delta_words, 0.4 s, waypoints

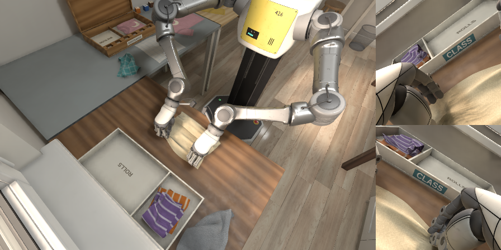R -52 757 455, 5 99 -11, -64 -5 -77, 0, tips 18 48 132, 26 59 136, 7 58 135, -11 53 131. L 84 750 349, -6 100 -2, 63 5 77, 53, tips 13 -16 134, 25 -85 136, 7 -85 136, -11 -86 131. Base. Camera 774, 5 83 56, 100 -6 0

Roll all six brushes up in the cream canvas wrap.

R right 0t502519491i496485494m500494498r500500500 L right 1 down 1 away 2 tipright 3 open 1t499500500i500500500m500501500r500500500 B500500500
